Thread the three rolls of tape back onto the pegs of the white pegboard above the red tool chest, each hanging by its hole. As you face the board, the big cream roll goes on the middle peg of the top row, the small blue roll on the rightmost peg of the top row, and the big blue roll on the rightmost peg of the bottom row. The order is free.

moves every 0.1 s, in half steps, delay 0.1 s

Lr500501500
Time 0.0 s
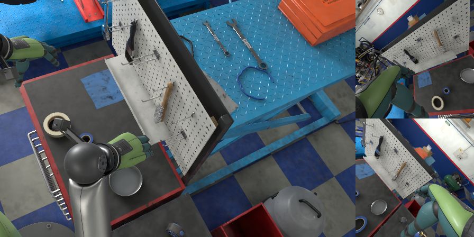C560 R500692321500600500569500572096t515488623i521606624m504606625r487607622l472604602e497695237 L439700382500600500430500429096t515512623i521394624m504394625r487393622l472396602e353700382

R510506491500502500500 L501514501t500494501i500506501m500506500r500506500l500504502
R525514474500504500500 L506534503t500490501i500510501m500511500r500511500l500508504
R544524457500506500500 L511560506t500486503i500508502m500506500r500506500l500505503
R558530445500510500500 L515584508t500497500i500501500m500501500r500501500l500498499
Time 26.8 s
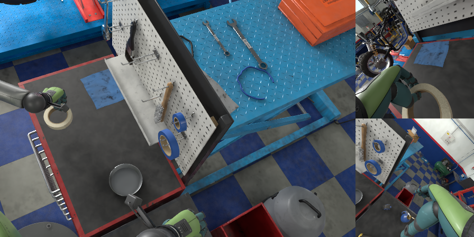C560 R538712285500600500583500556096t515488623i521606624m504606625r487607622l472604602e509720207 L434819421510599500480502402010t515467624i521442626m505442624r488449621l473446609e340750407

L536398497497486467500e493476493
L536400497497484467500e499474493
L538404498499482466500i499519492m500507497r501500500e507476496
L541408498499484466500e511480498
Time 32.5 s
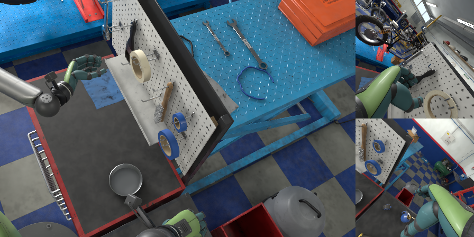C560 R538712285500600500583500556096t515488623i521606624m504606625r487607622l472604602e509720207 L476734417592505539540486409038t515480624i520426625m504427626r488426622l472424610e366734406

hold
hold
hold
hold
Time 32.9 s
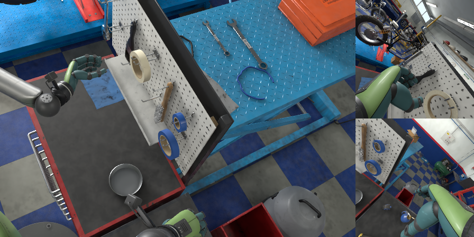C560 R538712285500600500583500556096t515488623i521606624m504606625r487607622l472604602e509720207 L476734417592505539540486409038t515480624i520426625m504427626r488426622l472424610e366734406

hold
hold
hold
hold
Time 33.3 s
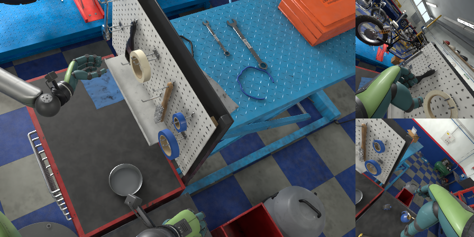C560 R538712285500600500583500556096t515488623i521606624m504606625r487607622l472604602e509720207 L476734417592505539540486409038t515480624i520426625m504427626r488426622l472424610e366734406

done
